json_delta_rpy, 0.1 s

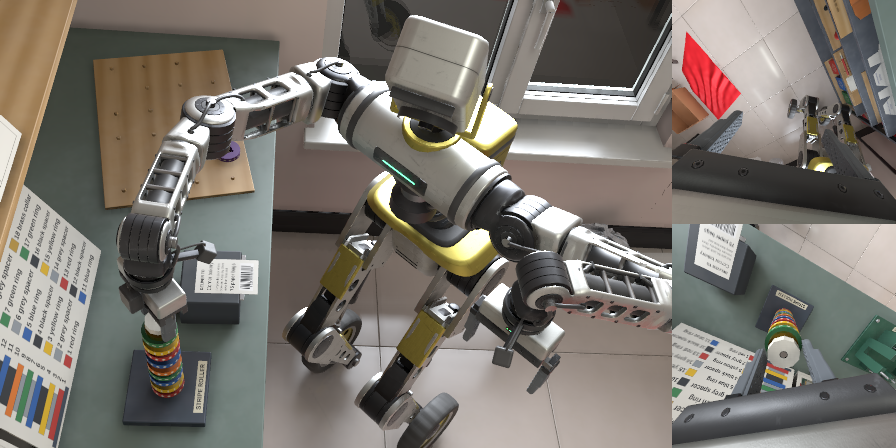R 573 -81 240, 0 0 -100, 11 99 0, 49. L 260 338 285, 0 0 -100, 0 -100 0, 110. Base. Camera 917 488 1323, -50 -37 -78, -69 72 9

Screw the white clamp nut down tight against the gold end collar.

{"right": {"grip": 0.28}}
